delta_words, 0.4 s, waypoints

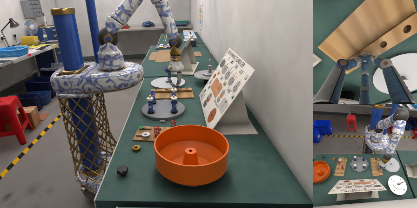R 92 459 1301, 0 100 0, -34 0 94, 4, tips 0 -10 147, 9 5 147, -8 5 147. Base. Camera 506, -2 40 91, 100 6 0

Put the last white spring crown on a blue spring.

R up 16 close 4t500507496i490495494m508495494 B500500500
